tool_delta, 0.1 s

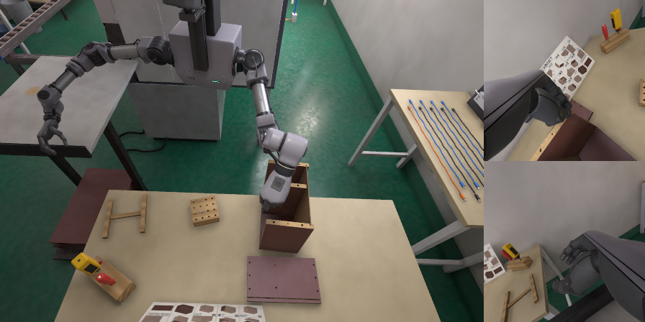R -807 868 726, 67 50 -56, -64 0 -77, 42, tips 15 18 125, 23 76 126, 5 76 125, -13 76 122, -34 76 109. L 108 742 395, -1 100 0, 50 0 87, 0, tips 15 -39 124, 21 -52 126, 5 -53 125, -12 -42 56, -28 -40 50. Base. Camera 1855, 3 79 61, 100 -3 0

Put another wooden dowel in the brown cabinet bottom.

R500500500500500500501t500500500i500500500m500500500r500500500l500500500 L460509513500499486500t501491497i500505498m500504498r500500500l500501501
